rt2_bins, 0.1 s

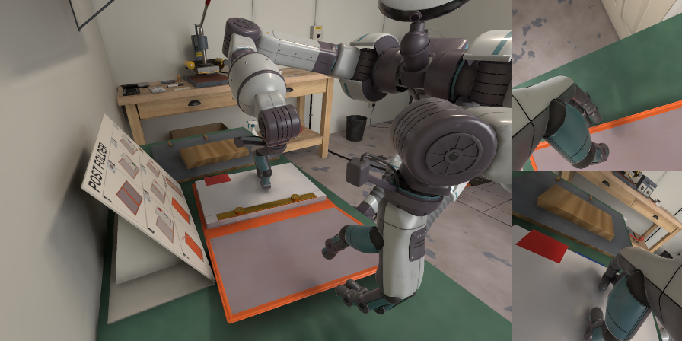R 627 -135 17, 1 -1 -100, -40 -92 0, 19, tips 24 31 133, 25 86 135, 9 54 92. L 748 274 79, 8 -68 -73, -6 -73 68, 40, tips 22 -28 153, 30 -88 154, 6 -89 155. Base. Camera 1020 470 434, -46 -76 -46, -84 54 -5

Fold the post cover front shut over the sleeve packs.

0 128 128 128 128 128 128 213 128 128 128 128 128 128 128 128 128 128 127 137 119 128 121 174 128 128 128 128 128 128 128 128 128 128 128 128
